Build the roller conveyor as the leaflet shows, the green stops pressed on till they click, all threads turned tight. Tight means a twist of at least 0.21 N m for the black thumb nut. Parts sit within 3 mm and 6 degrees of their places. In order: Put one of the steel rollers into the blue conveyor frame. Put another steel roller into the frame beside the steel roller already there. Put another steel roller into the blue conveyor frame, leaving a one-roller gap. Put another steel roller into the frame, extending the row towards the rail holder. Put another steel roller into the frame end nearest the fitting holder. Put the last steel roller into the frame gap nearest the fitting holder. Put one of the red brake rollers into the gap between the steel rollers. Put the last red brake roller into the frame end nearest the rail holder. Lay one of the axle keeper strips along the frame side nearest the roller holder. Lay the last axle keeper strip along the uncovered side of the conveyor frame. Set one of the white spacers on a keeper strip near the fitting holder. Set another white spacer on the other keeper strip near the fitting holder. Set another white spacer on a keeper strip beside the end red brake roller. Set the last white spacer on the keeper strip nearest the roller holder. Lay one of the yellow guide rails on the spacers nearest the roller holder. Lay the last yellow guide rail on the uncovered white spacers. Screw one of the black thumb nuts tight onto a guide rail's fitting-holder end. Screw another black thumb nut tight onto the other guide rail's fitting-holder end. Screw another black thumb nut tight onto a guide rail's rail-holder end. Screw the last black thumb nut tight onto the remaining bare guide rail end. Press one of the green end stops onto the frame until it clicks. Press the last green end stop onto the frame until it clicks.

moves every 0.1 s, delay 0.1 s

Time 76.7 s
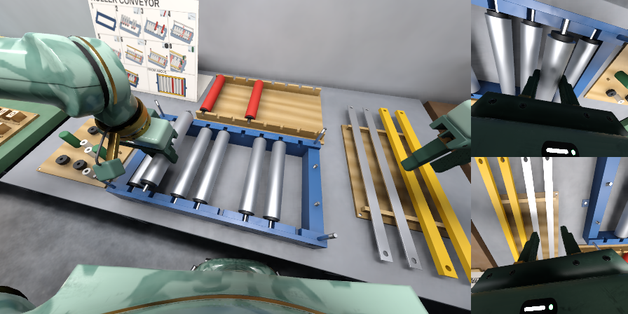C557 R588564284499600500400499506043e638524235 L459581300504599514403500523037e386519284 E503557

L499505497
hold
L500499499
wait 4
L500499501
L500500503499501501500
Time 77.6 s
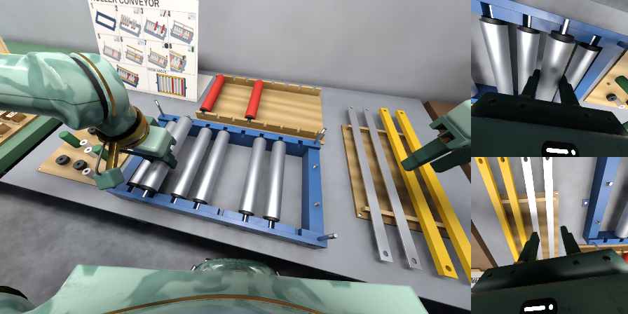C557 R588564284499600500400500506043e638524235 L459583299504599513403501523037e385521284 E503557

L500501504
L500502503499500501500
L500503502
L500503502
L500503501
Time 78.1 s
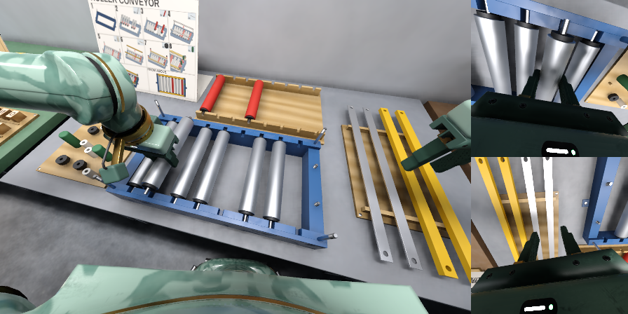C557 R588564284499600500400500506043e638524235 L459585301502599511403500524037e386522286 E503557

L501503500
L501504499
L500504499
L500504500502500499500
L500504500
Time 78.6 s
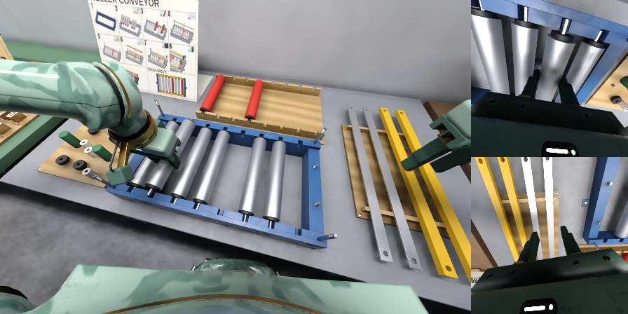C557 R588564284499600500400500506043e638524235 L459587301502599511403500524037e386523286 E503557

L500504499
L500503499
L500503500501500500500
L500504499501501500500
L500505499
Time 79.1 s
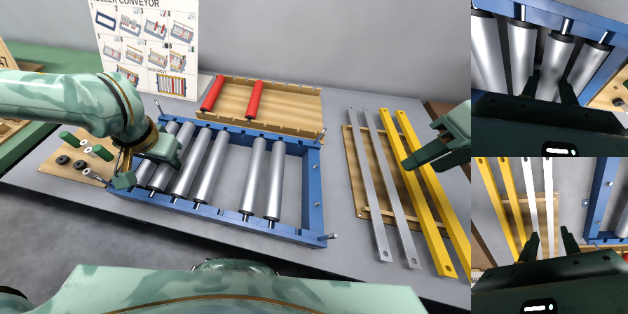C557 R588564284499600500400500506043e638524235 L459590301503599513403500523037e386525286 E503557

L501505499
L501504499500501500510
L501502499501501500506
hold
hold
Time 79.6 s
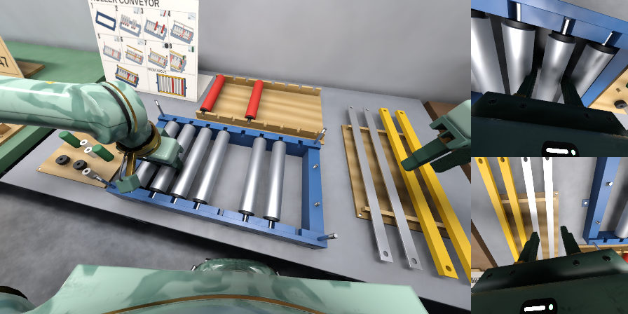C557 R588564284499600500400499506043e638524235 L459593301503599514403499524043e386527287 E503557

L500499499
hold
hold
hold
L499494500
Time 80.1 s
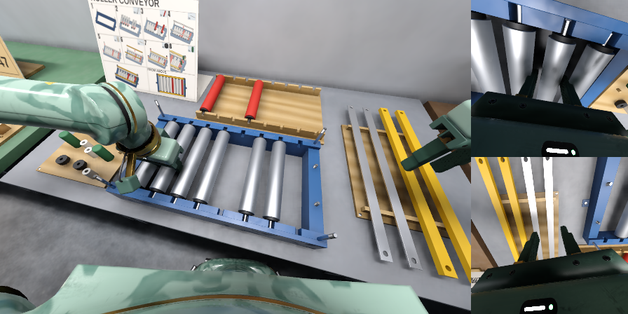C557 R588564284499600500400499506043e638524235 L459593301503599514403499524043e386527287 E503557

L499487500
L500476500
L502468503
L509470519500499501500
L516478536500499502500
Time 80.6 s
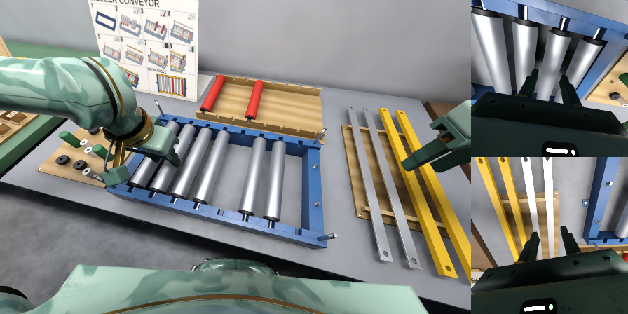C557 R588564284499600500400500506043e638524235 L459583302503599515403499524043e386520285 E503557

L521486546500500503500
R500500500 L522493551501500503500
L521498553501500503500
L518500554501500503500
L514502555502500503500
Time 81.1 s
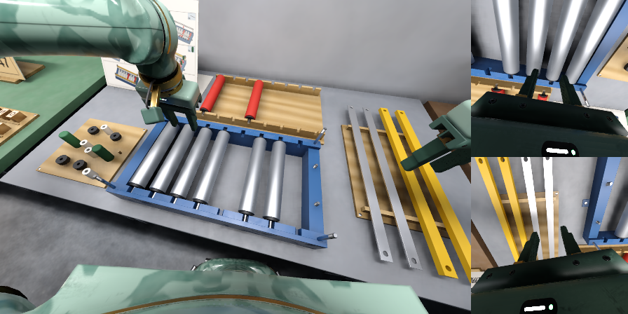C557 R588564284500600500400500506043e638524235 L471576329497599514403494524043e406516298 E503557

L511505556502500503500
L509507556502500503500
L507509554502500503500
L506512547502500502500
L506514537502500501500
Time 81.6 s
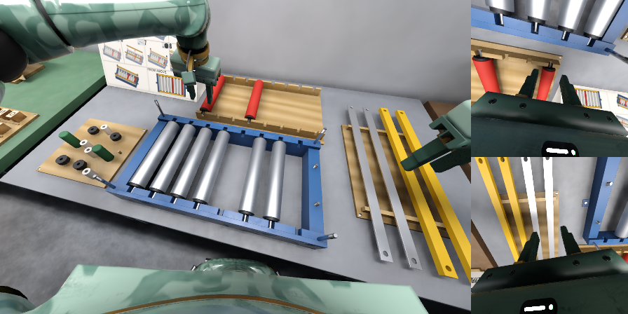C557 R588564284500600500400500506043e638524235 L476579356492599515403489523043e422521305 E503557

L504512524
L502509514
L500505507
hold
hold
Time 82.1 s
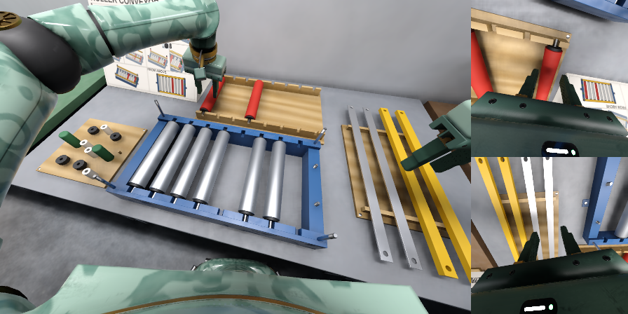C557 R588564284500600500400500506043e638524235 L478584368491598516404488523043e432527308 E503557

hold
hold
hold
hold
L501504502
L501509506
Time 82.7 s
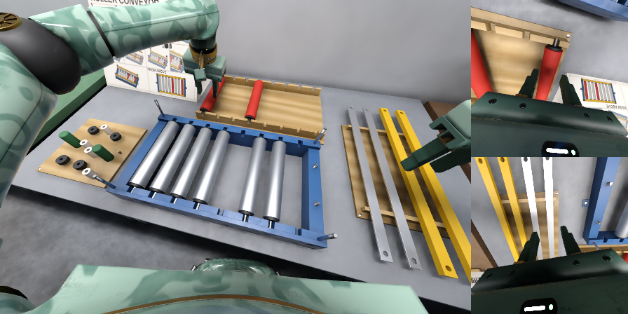C557 R588564284499600500400499506043e638524235 L478585368491598516404488523043e431527308 E503557

L501514509
L501517511
L501518511
L501516509
L500514507
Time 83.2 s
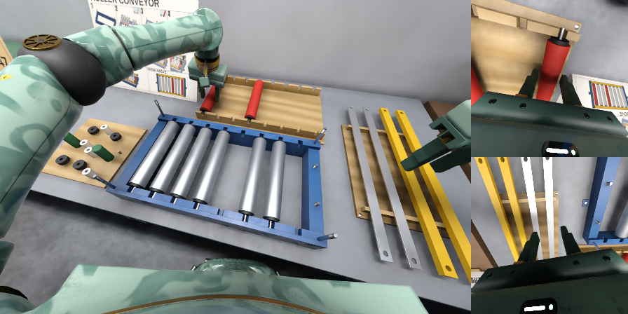C557 R588564284499600500400500506043e638524235 L479594374491598516404488523043e438534309 E503557

L500511505
L499505503501500501500
hold
L500499499500500500500
L500499499500500500460
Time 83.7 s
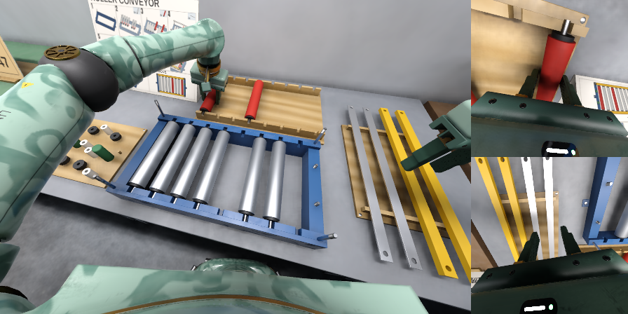C557 R588564284499600500400500506043e638524235 L479597376490598516404487523043e440536309 E503557

L500500500500500500460
L500500500500500500460
L500500500500500500490
L500500500500500500490
L500500500500500500490
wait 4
L500495500
L500489500
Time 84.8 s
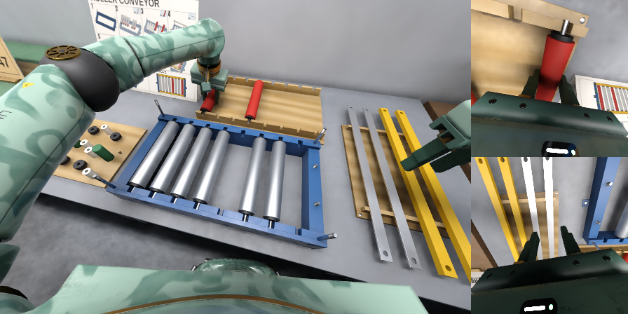C557 R588564284499600500400500506043e638524235 L479597376490598516404486523037e441536309 E503557

L501480500
L502473498
L503463495
L504458490
L507468475500500498500
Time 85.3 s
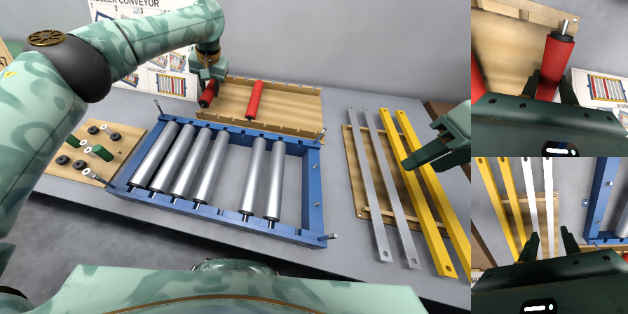C557 R588564284499600499400499506043e638524235 L480584374490598516404487523037e439528309 E503557

L510482459
L510493450500500498500
L511497447499500497500
L511499447
L511499447499500498500
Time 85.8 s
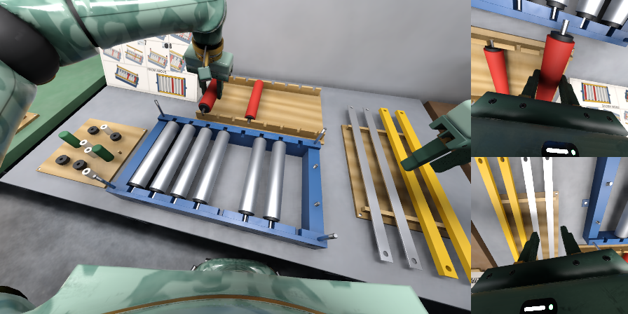C557 R588564284499600499400499506043e638524235 L484577354494598517403490523037e426522307 E503557

L511499447499500497500
L511499447
L511499447499501498500
L512499448499501497500
L511499448499500497500
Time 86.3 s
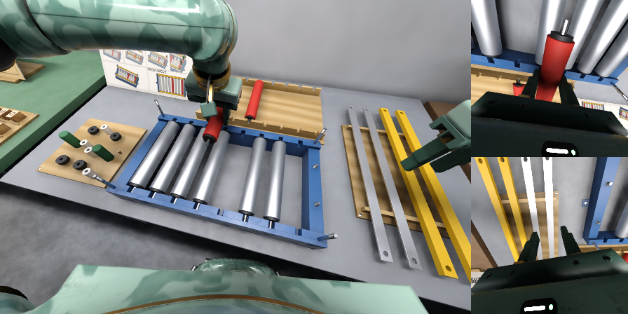C557 R588564284499600499400499506043e638524235 L490577326498599516403494524037e421516304 E503557

L511499447499500498500
L511499447499500498500
L511500450499500497500
L509505457
L507509466
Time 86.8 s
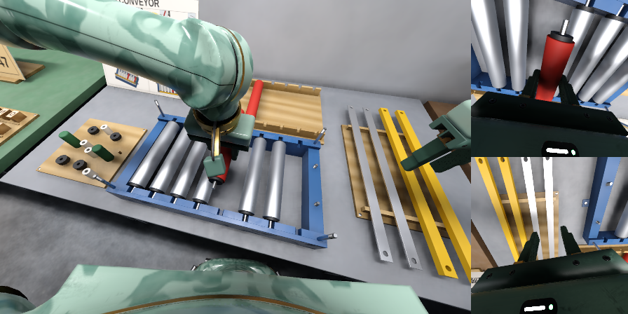C557 R588564284499600499400499506043e638524235 L496578299502599514403499523037e425509303 E503557

L504511480499501499500
L502510491
L500506497500500499500
hold
L500498499
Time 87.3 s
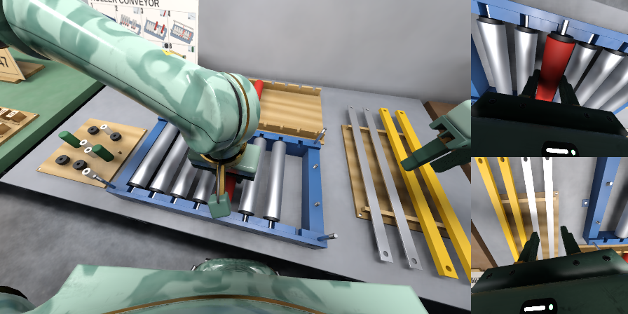C557 R588564284499600499400500506043e638524235 L498583289504599513403501524037e430510304 E503557

L500498499501500500500
hold
hold
hold
L500499501
L501500502500500500500
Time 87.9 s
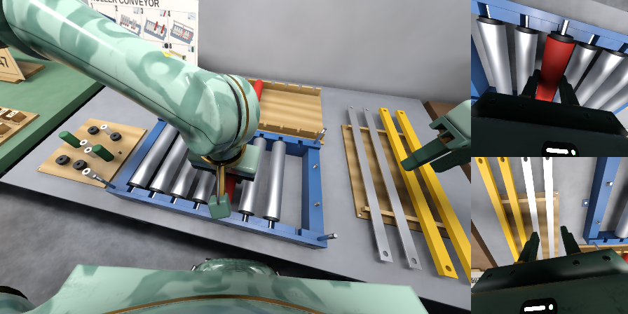C557 R588564284499600500400499506043e638524235 L498583289504599513403501524037e430510304 E503557

L501501503499499500500
L501502504499499501500e499508503
L501502503e500508503
L501503502500500500500e502504501
L501503500
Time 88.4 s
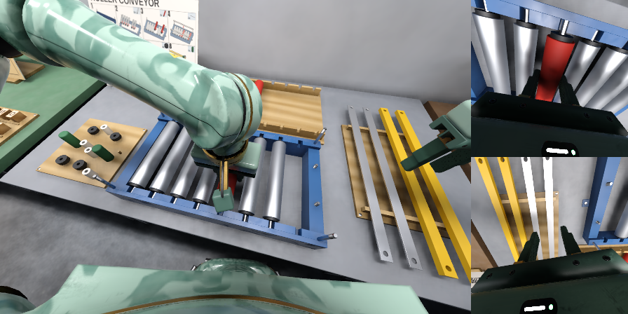C557 R588564284499600499400500506043e638524235 L499584291503599511403500523037e430513305 E503557

L500503500
L499504500
L499504500501500500500
L500504499
L500504499502500499500
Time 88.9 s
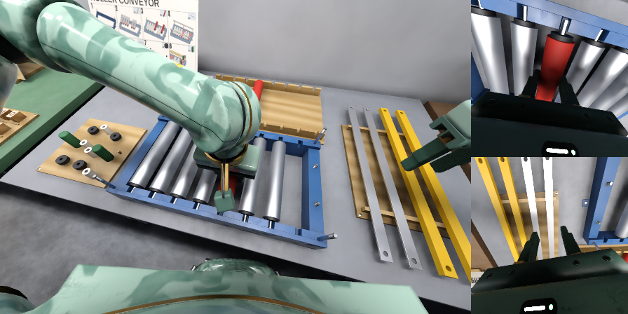C557 R588564284499600500400500506043e638524235 L499587291503599511403500523037e430515306 E503557

L500504500
L500504500
L500504499501500500500
L500503499
L500504499502500500500
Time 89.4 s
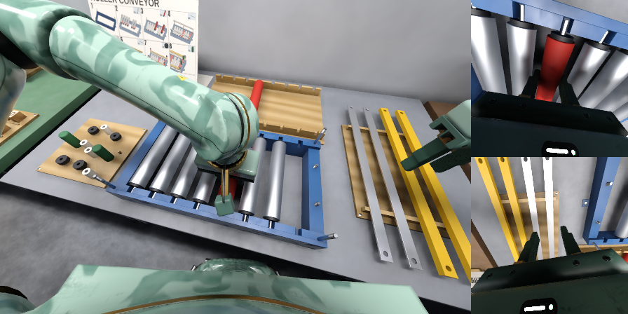C557 R588564284499600500400500506043e638524235 L499590291503599513403500523037e431517306 E503557

L500505500
L501504500501500500510
L501502499499500500506
hold
hold
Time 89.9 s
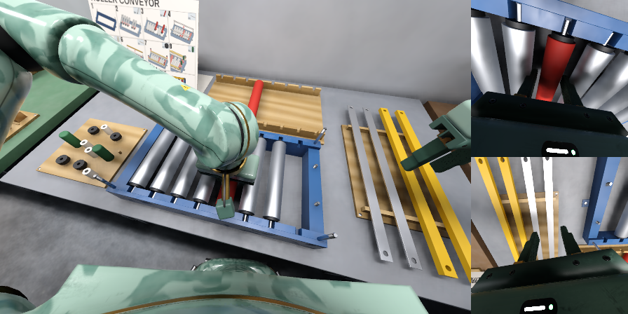C557 R588564284499600500400499506043e638524235 L499593291503599514403500523043e432518307 E503557

hold
hold
R495499504 L499494500
R489499510 L499486500
R480499520501501500500 L498473500
R472500528501502500500 L494465501
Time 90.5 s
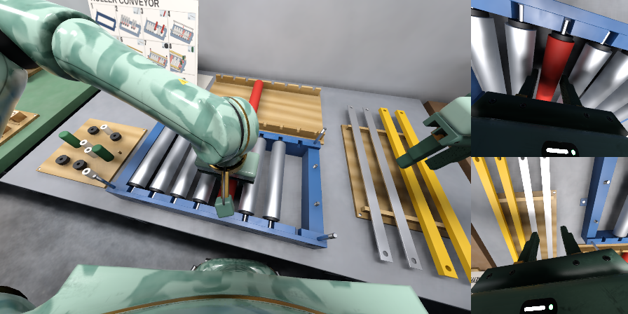C557 R585564287500600500400500506043e636519241 L499589291503599514403500523043e430513305 E503557

R464500536502503500500 L476468505500499500500
R458500541502503500500 L457478509498498500500e447494484
R454500544502503500500 L446485512497497500500e437504479
R454501544502503500500 L442491513497497501500e438510474
R455503542502503501500 L442492512498497501500
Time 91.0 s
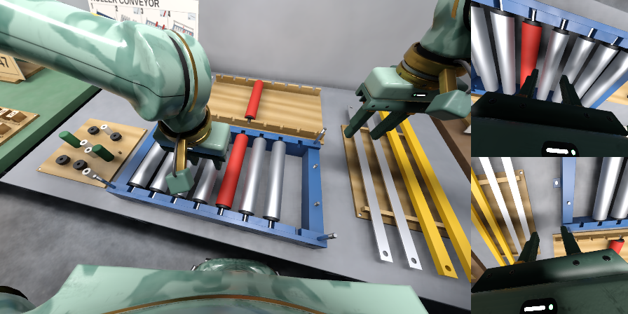C557 R564565309501600501401501512043e619508269 L480575296504599511402501520043e403510295 E503557

R455506541502503501500 L442493512498497501500
R454509540502503500500 L441493512497497501500
R454512539503503500500 L442493512497497502500
R454514538503503501500 L442492513498497502500
R453515538502503501500 L441492513498497501500
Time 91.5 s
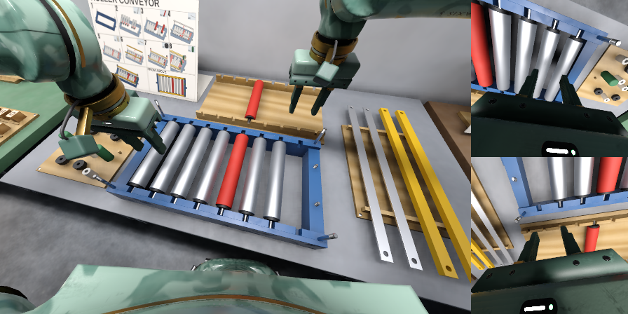C557 R540569331501600503402501518043e594508290 L449571303502600507401501515043e377518273 E503557

R453515538502503500500 L441493513497496501500
R456515538503503500500 L441493513497496502500
R467517536503503500500 L442493513497497502500
R479518533 L444492512498497502500
R490515524 L450493511498497501500
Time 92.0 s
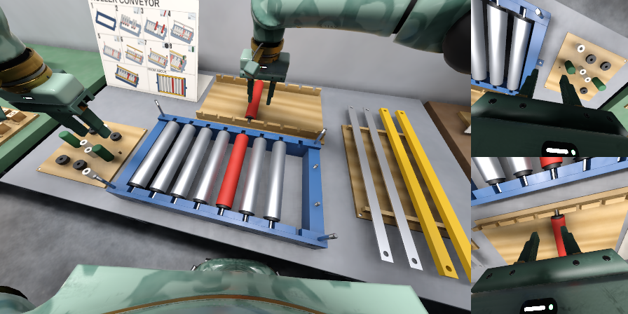C557 R519577350502600504403501523043e571516299 L420567310502600503400502510043e368525258 E503557

R498510515 L457495510498498501500
R502505508 L470496506499499502500
L481498503
L491499502500499501500
hold
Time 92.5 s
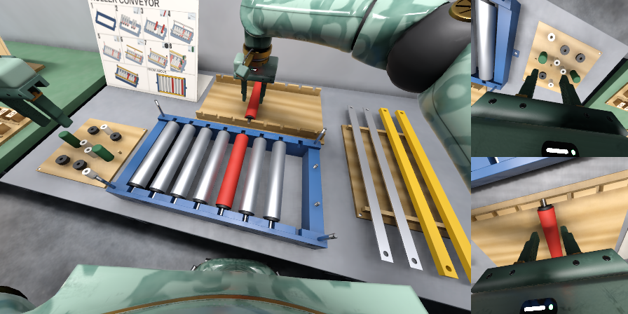C557 R517582358502600505403501523043e563522301 L400565314501600501400501507043e366528252 E503557

hold
hold
hold
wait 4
R501504503
R502509506500501501500
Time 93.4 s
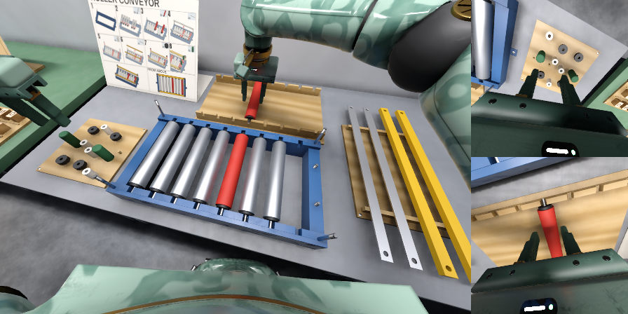C557 R517582358502600506403500523043e563522301 L399565314501600500400501506043e366528252 E503557

R503514509
R504518512
R503519511
R502518509500500500500
R502514507
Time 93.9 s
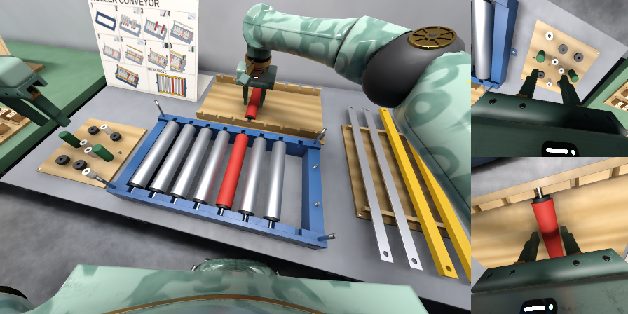C557 R519592364501600505403500524043e558531302 L399565314501600500400501506043e366528252 E503557

R501511505
R501506503
hold
hold
R500499499500500500460
R500499499500500500460
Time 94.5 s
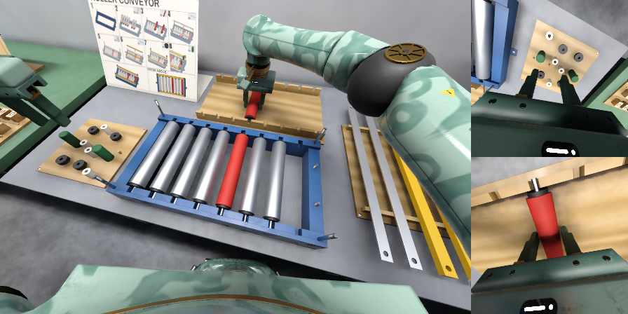C557 R519596366501600505403500524043e556533302 L399565314501600500400501506043e366528252 E503557

R500499500500500500460
R500499500500500500490
R500499499500500500490
R500499499500500500490
hold
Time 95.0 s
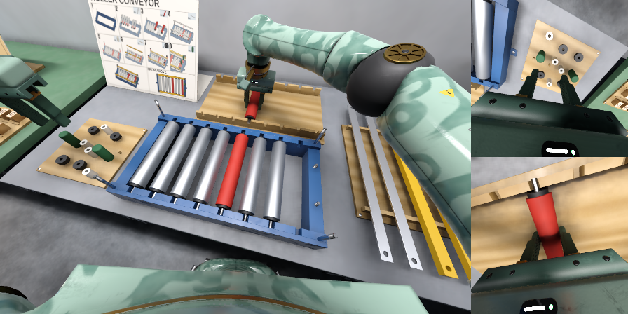C557 R519596366501600505403500524037e556533302 L399565314501600500400501506043e366528252 E503557

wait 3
R500495500
R500489500
R500480500
R500474499
R501464495
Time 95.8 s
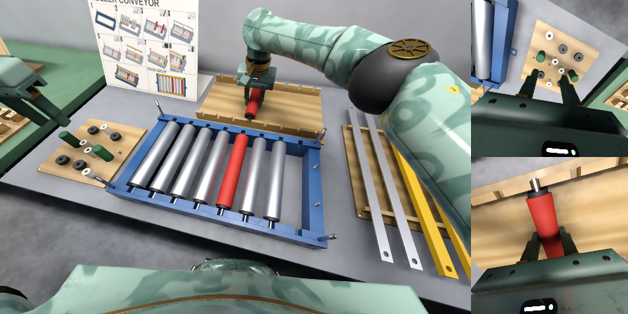C557 R519590366501600504403500524037e556530302 L399565314501600500400501506043e366527252 E503557

R503460488
R507470473500500498500e530469496 L501499499
R511484458499500497500
R513494450499500497500
R513497447499500497500
